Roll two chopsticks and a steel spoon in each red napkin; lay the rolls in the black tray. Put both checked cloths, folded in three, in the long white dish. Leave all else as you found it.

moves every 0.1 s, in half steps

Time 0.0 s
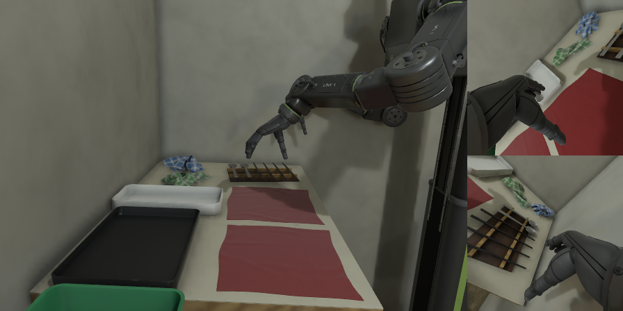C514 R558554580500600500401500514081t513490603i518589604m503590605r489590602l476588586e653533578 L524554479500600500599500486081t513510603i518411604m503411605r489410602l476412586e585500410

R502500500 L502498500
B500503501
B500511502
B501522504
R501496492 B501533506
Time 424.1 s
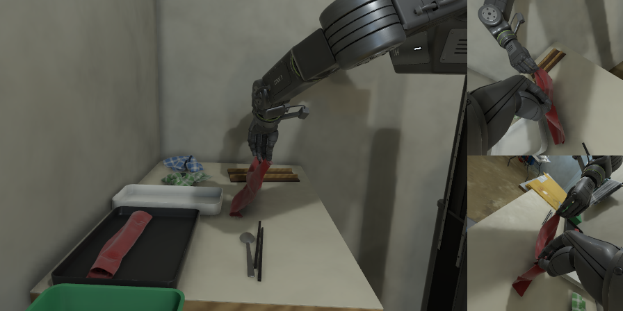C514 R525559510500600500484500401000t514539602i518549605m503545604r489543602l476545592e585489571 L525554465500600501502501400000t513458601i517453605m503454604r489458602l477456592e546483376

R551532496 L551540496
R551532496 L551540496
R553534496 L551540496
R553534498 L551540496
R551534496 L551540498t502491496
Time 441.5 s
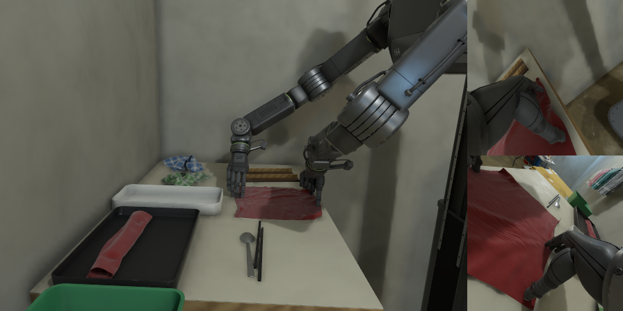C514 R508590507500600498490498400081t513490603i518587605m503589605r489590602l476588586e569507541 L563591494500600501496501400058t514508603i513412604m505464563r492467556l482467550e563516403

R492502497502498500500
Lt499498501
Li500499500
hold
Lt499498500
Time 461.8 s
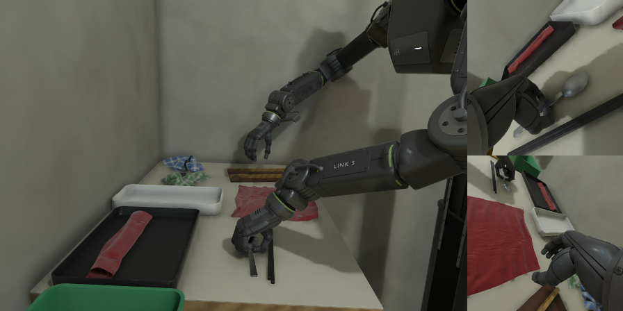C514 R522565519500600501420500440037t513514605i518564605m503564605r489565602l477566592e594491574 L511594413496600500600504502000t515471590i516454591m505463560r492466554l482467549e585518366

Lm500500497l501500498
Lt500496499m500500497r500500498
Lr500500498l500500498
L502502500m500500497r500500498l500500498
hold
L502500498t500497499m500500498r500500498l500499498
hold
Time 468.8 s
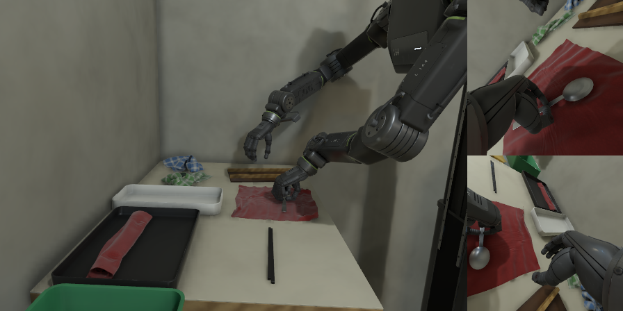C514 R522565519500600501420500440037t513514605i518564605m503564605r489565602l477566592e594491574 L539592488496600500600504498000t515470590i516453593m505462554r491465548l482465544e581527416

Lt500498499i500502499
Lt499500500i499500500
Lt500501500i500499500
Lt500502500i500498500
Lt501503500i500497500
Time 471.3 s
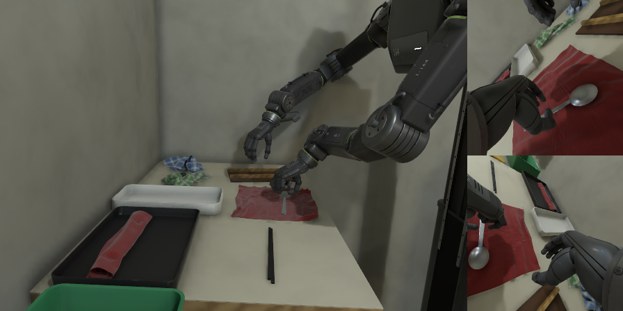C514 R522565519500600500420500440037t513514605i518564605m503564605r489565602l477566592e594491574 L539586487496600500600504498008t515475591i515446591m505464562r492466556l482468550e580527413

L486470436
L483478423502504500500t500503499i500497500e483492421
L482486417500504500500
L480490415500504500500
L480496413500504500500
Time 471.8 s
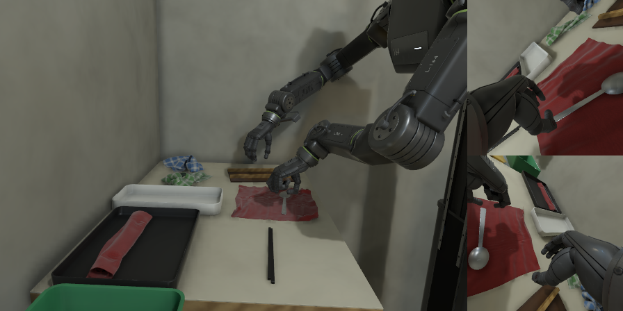C514 R522565519500600501420500440037t513514605i518564605m503564605r489565602l477566592e594491574 L535581471496600501600504495012t515478590i515443591m505464562r492466556l482468550e577525396

L480498413
L482500413500502500500e497480423
L482502413500502500500
L482502413500502500500
L480502413500502500500
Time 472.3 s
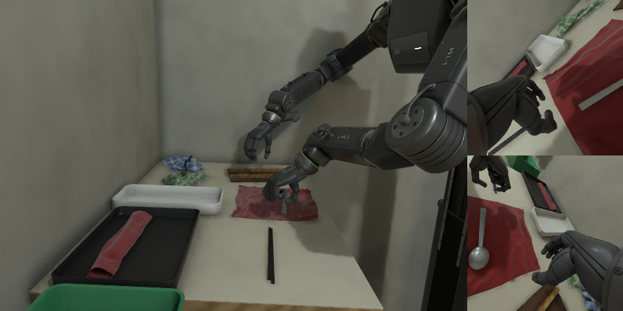C514 R522565519500600501420500440037t513514605i518564605m503564605r489565602l477566592e594491574 L531581453496600501600504493012t515478590i515443591m505464562r492466556l482468550e577521380

L482502413500502500500
L482502413500502500500
L482504413500502500500e504466436
L482506413
L482506415
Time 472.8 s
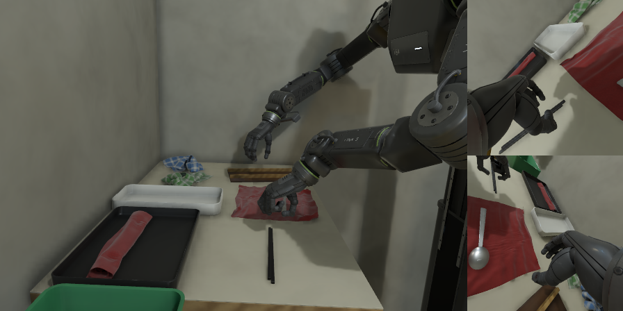C514 R522565519500600501420500440037t513514605i518564605m503564605r489565602l477566592e594491574 L527582435496600501600504491012t515478590i515443591m505464562r492466556l482468550e579515365

L482506415
L484508419
L483512423
L486518436
L490524448
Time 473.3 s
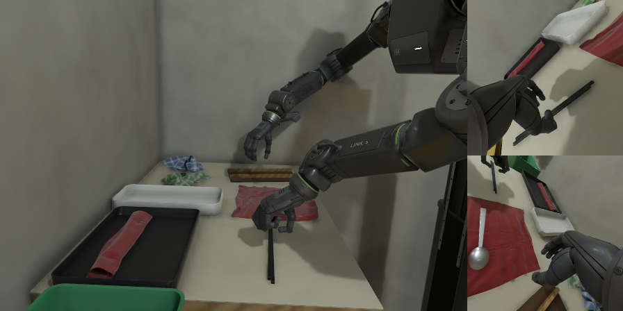C514 R522565519500600501420500440037t513514605i518564605m503564605r489565602l477566592e594491574 L523585418496600501600504491012t515478590i515443591m505464562r492466556l482468550e582509356

L492524465
L495520473
Le494494497
L501504492
hold
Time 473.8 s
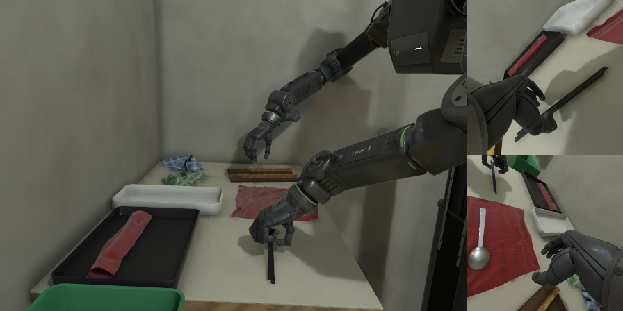C514 R522565519500600501420500440037t513514605i518564605m503564605r489565602l477566592e594491574 L521589413496600501600504491012t515478590i515443591m505464562r492466556l482468550e582508355

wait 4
L502500502
hold
hold
hold
L502502498
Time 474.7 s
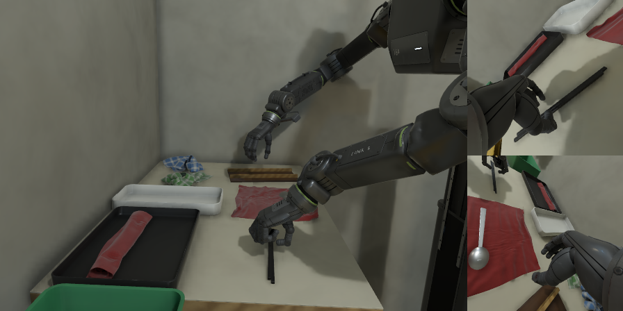C514 R522565519500600501420500440037t513514605i518564605m503564605r489565602l477566592e594491574 L521589413496600501600504491012t515478590i515443591m505464562r492466556l482468550e582508355

L504508499500502500500
L506512499
L506514499
L506514499498500500500
L506512499
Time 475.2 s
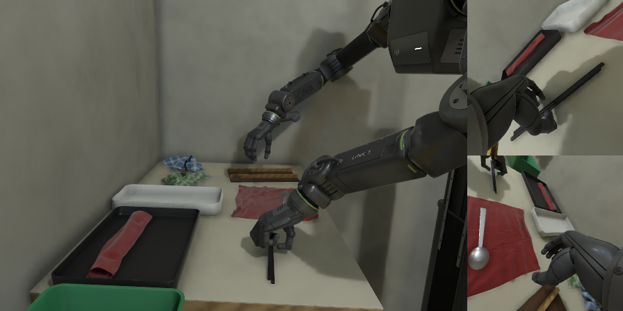C514 R522565519500600501420500440037t513514605i518564605m503564605r489565602l477566592e594491574 L522591413496600501599504491012t515478590i515443591m505464562r492466556l482468550e582509356

hold
L504504499
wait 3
L502500500
hold
L502502500
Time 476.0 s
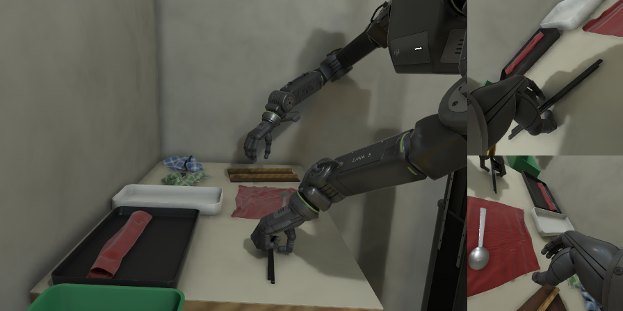C514 R522565519500600501420500440037t513514605i518564605m503564605r489565602l477566592e594491574 L523592413496600500599504491012t515478590i515443591m505464562r492466556l482468550e583510356

hold
hold
L500502500
hold
L502502500
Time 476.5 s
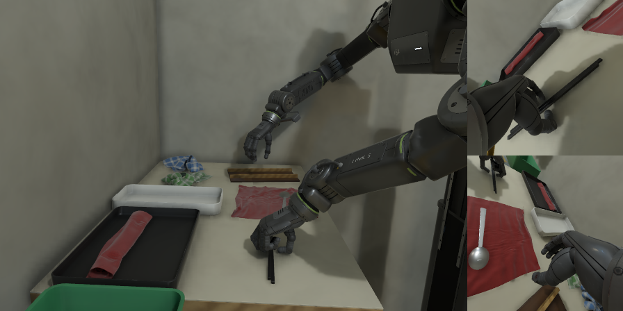C514 R522565519500600501420500440037t513514605i518564605m503564605r489565602l477566592e594491574 L522593413496600500600504491012t515478590i515443591m505464562r492466556l482468550e583510357

hold
L502502498
hold
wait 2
Lt500498500i500502500
Lt500496500i500505500
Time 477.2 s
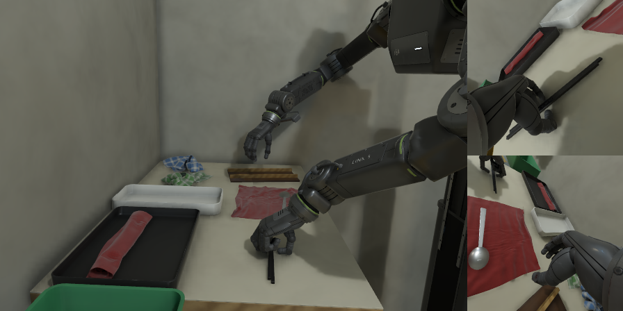C514 R522565519500600501420500440037t513514605i518564605m503564605r489565602l477566592e594491574 L522594413496600500599504491011t515477590i515444591m505464562r492466556l482468550e583510357

hold
Lt500497500i501505500
Lt500498500i501505500
Li501505500
Lt500498500i500505500
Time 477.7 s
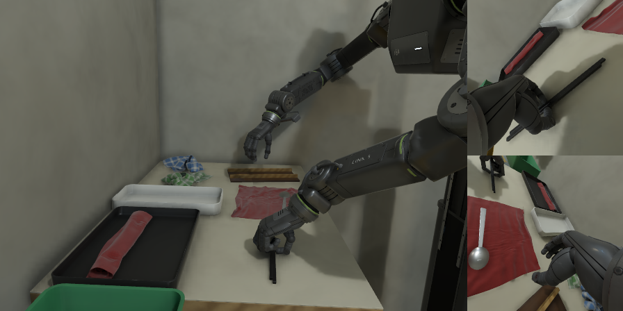C514 R522565519500600501420500440037t513514605i518564605m503564605r489565602l477566592e594491574 L522594413496600500599504491004t515474590i516451592m505464562r492466556l482468550e583510357

Lt500499500i500501500
Li500502499r500500499l500500499
Lt500497499i501503498m500500498r500500497l501500498
Lm500500497
Lt500496498i501505498l501500498
Lm500500497r500500498l501500498
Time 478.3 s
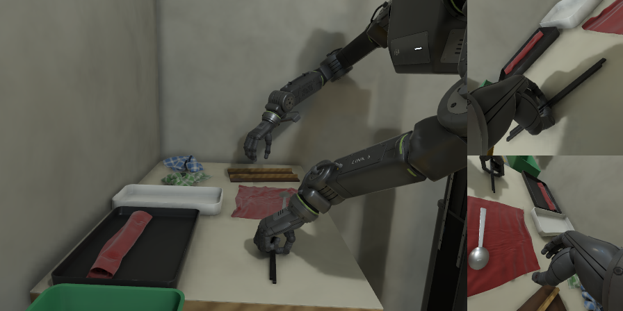C514 R522565519500600501420500440037t513514605i518564605m503564605r489565602l477566592e594491574 L522593413496600500599504491002t515473590i516453591m505464559r492466553l483467548e583510357

Lm500500497r500500498
Lr500500498l500500498
Lm500500497r500500498l500500498
Lt500495498r500500498
Lm500499498r500499498l500499499
Ll500499499
hold
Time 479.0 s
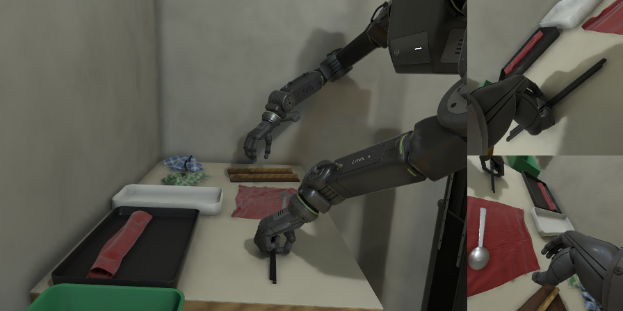C514 R522565519500600501420500440037t513514605i518564605m503564605r489565602l477566592e594491574 L522593413496600500599504491003t515473590i516453592m505463554r492465549l482466544e583510357

Lr500499499l500499499
hold
hold
Lt501496498r499499499
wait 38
L502492500
L502484500t501496499
L502478500
L502476500
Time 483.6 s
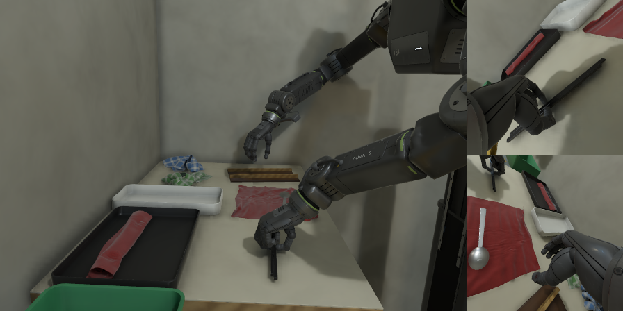C514 R522565519500600501420500440037t513514605i518564605m503564605r489565602l477566592e594491574 L522591413496600500599504491003t515473590i516453592m506463554r491464548l482466544e583510356

L504476499
L502476498
L502482498
hold
hold
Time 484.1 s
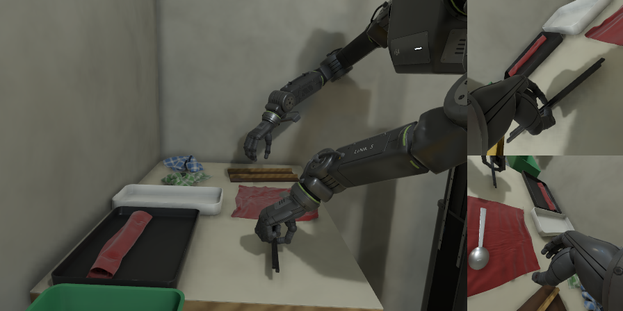C514 R522565519500600501420501440037t513514605i518564605m503564605r489565602l477566592e594491574 L523588413496600500599504491003t515473590i516453592m506463554r491464548l482466544e583508354

hold
Lt500495498
hold
hold
hold
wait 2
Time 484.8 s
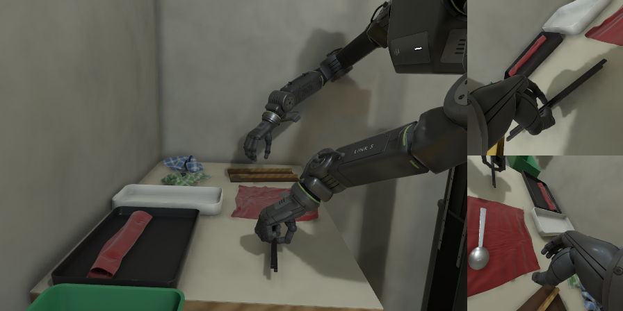C514 R522565519500600501420500440037t513514605i518564605m503564605r489565602l477566592e594491574 L523588413496600500599504491003t515473590i516453592m505463554r491464548l482466544e583508354

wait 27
L503494504
L503490510
L504486517
L505482523502498500500
L506484531
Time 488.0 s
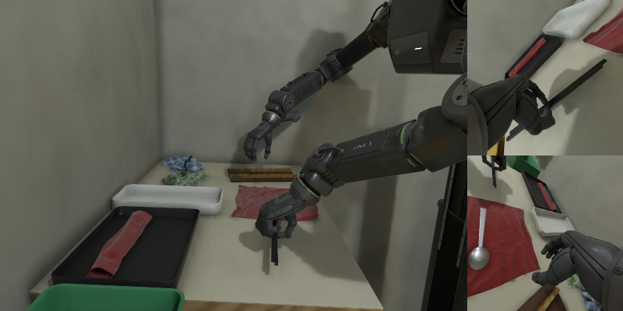C514 R522565519500600501420501440037t513514605i518564605m503564605r489565602l477566592e594491574 L523585416496600500600504491003t515473590i516453592m505463554r491464548l482466544e582508355

L507490541
L510494552
L511498558e483520536
L511498562
L510498564
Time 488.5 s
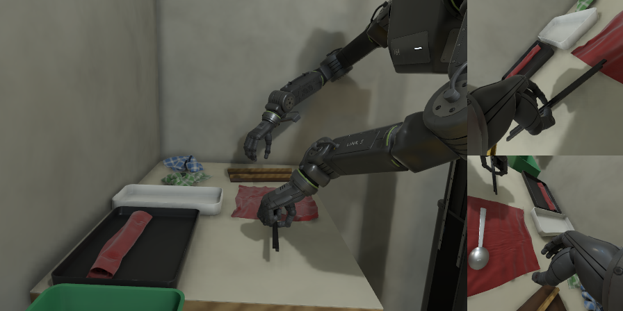C514 R522565519500600501420500440037t513514605i518564605m503564605r489565602l477566592e594491574 L525584428496600501600504492003t515473590i516453592m505463554r491464548l482466544e580512360

L512498566
L512498566
L512500566
L512500566
L512498566
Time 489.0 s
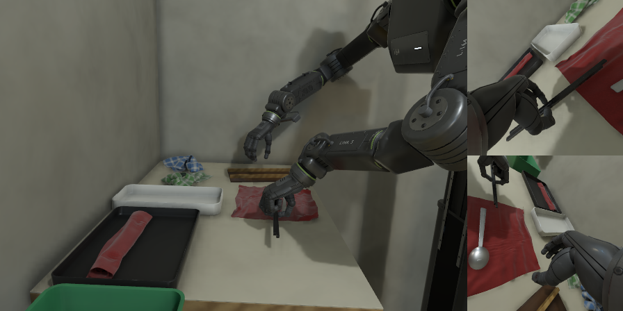C514 R522565519500600501420500440037t513514605i518564605m503564605r489565602l477566592e594491574 L527584442496600501600504492003t515473590i516453592m506463554r491464548l482466544e578518371

L512498564e486518551
L512498564
L512498564
L512498566
L512498566
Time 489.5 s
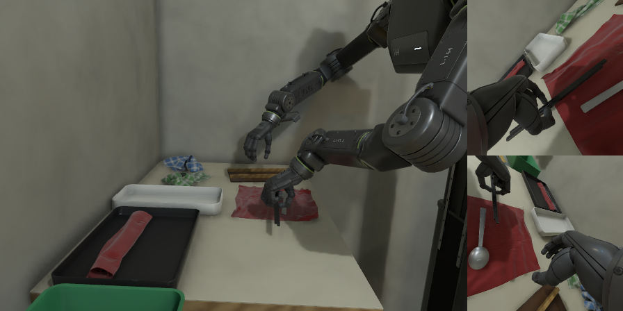C514 R522565519500600501420500440037t513514605i518564605m503564605r489565602l477566592e594491574 L529584456496600501600504492003t515473590i516453592m505463554r491464548l482466544e576522382

L512498564
L512498564
L514498564e491508559
L514498564
L512498564
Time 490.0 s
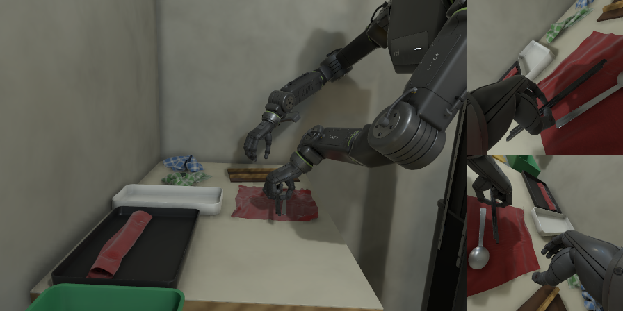C514 R522565519500600501420500440037t513514605i518564605m503564605r489565602l477566592e594491574 L531584470496600501600504492003t515473590i516453592m505463554r491464548l482466544e576524394

L512500564
L512504564
L513508562
L514514554
L512518546
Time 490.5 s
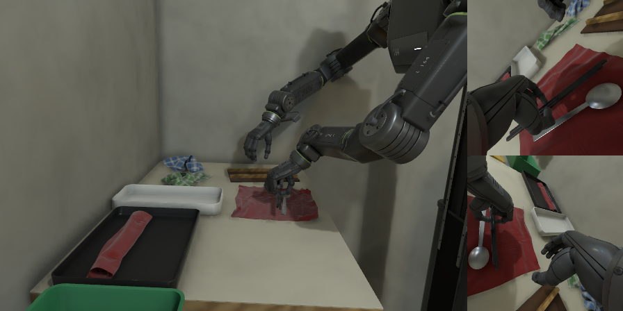C514 R522565519500600501420500440037t513514605i518564605m503564605r489565602l477566592e594491574 L533586483496600500600504492003t515473590i516453592m505463554r491464548l482466544e576525408

L508522531500500500500
L506524517
L505524507
L504520502
L502512500
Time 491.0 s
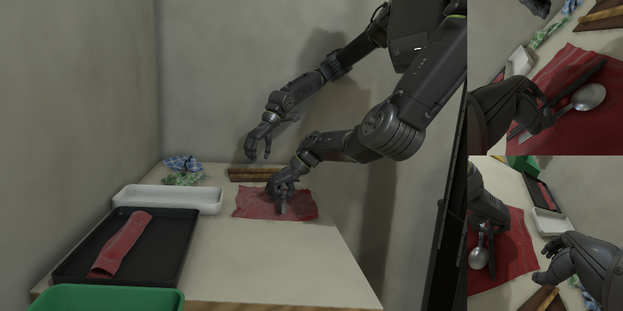C514 R522565519500600501420500440037t513514605i518564605m503564605r489565602l477566592e594491574 L534591487497600500600503492003t515473590i516453592m506463554r491464548l482466544e578526414

hold
hold
hold
hold
hold
L502498496
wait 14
Lt501495498
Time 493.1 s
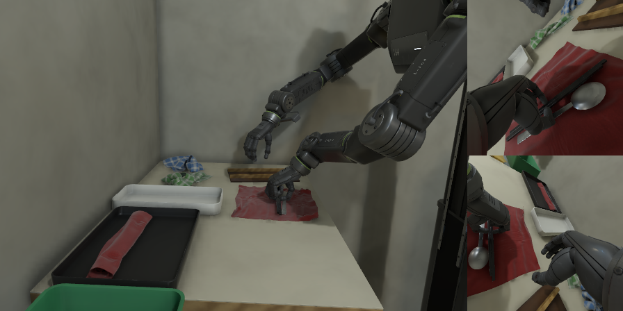C514 R522565519500600501420500440037t513514605i518564605m503564605r489565602l477566592e594491574 L534592487497600500600503492003t515473590i516453592m505463554r491464548l482466544e578526414

hold
hold
hold
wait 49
Lt500495498
hold
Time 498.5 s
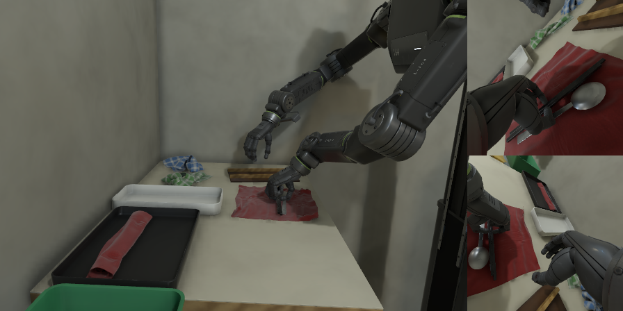C514 R522565519500600501420500440037t513514605i518564605m503564605r489565602l477566592e594491574 L534592487497600500600503492003t515473590i516453592m505463554r491464548l482466544e578526414

L500500496
L500502498t500497499i500503499
Lt500499500i500501500
L502500498t500501500i500499500
Lt500502500i500498500
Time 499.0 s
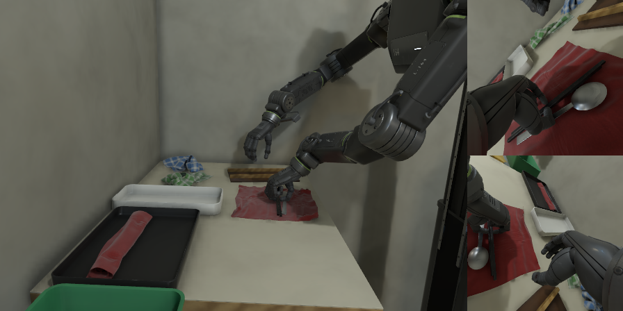C514 R522565519500600501420500440037t513514605i518564605m503564605r489565602l477566592e594491574 L534592487497600500600503492003t515473590i516452592m506463554r491464548l482466544e578526414

Lt500503500i500497500
Lt500505500i499493500m500501503r500501502l500500501
Lt500502500m500500505r501502503
Lm500501506r500501505l500501505
Lm500500505
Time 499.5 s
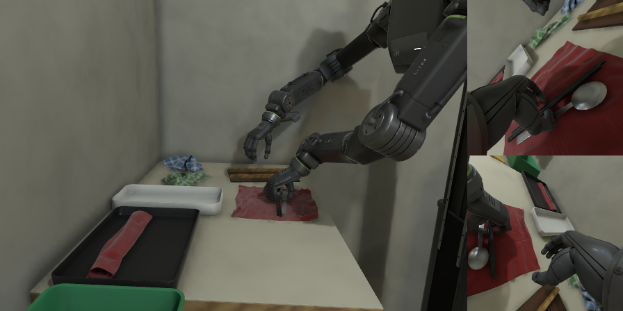C514 R522565519500600501420500440037t513514605i518564605m503564605r489565602l477566592e594491574 L534592487497600500600503492010t515477590i515445592m506463560r492466552l482466547e578526414

Lr500500503l500500503
Ll500500501
Lm500500501r500500502l501500501
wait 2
L502486498e490494497
L502472498l500501501
L503454494
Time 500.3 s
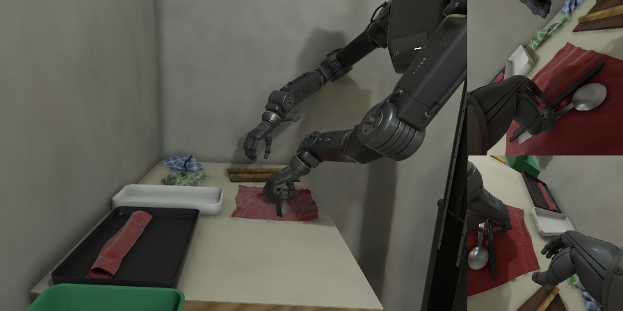C514 R522565519500600501420500440037t513514605i518564605m503564605r489565602l477566592e594491574 L534590487497600500600504492010t515476590i515445592m506464562r491466555l482467550e578525413

L506444487
L513446473500500498500
L521454458
L529466447502500498500
L531476441502500498500e504502434
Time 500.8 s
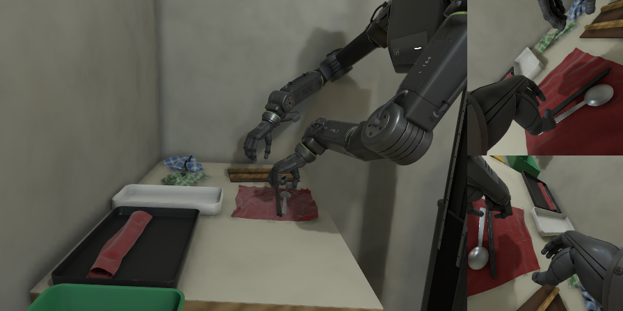C514 R522565519500600500420500440037t513514605i518564605m503564605r489565602l477566592e594491574 L537580481497600501600503492010t515476590i515445592m506464562r491466555l482468550e577526404

L529486447
L523494457500502498500
L515498474
hold
hold
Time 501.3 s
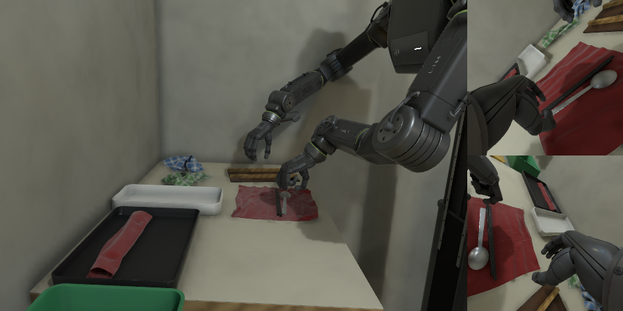C514 R522565519500600501420500440037t513514605i518564605m503564605r489565602l477566592e594491574 L541579473498600502600502491010t515476590i515445592m506464562r491466555l482468550e578526395

hold
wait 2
Lt500502503i499496504m500500503r500501501
Lt500511511i499486511m499496519r500502510l501501503
Lt501524514i501474513m498476537r499493532l501499522
Lt500527510i502474508m498456538r496463545l498479539
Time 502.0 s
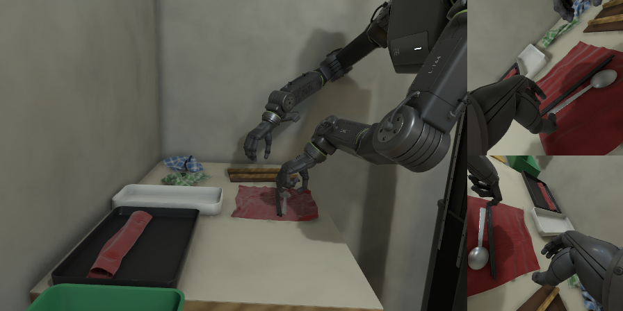C514 R522565519500600501420500440037t513514605i518564605m503564605r489565602l477566592e594491574 L541579473498600502600502491029t515487601i513431603m504460582r491468567l483469556e578526395

Lt499523503i504480501m498456524r498443535l493451534
Lt498512499m500471508r499457517l493447515
Lt498506499m500484500r501474501l497468499
Lr501490498l500489496
Ll500494497
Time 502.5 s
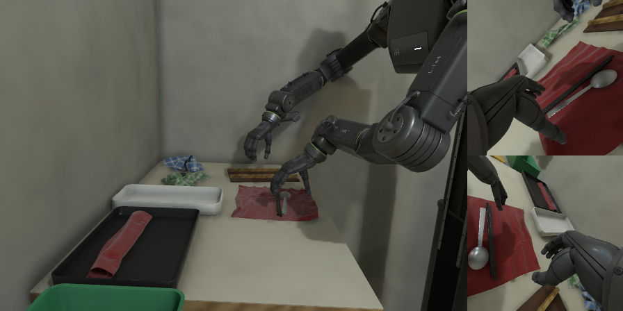C514 R522565519500600501420500440037t513514605i518564605m503564605r489565602l477566592e594491574 L541579473498600502600502491081t513510604i517412605m503414606r489414603l476418589e578526395

Lr500497499l500494497
L502498496t500498501i500503501m500503500r500503500l500503502
R508500497500502500500 L503498494t500493501i500508501m500509500r500509500l500509504
R515500496500506500500 L505500493t500489501i500512501m500512500r500512500
R523502493500512500500 L509500491t500489501m500512500r500512500l500508503
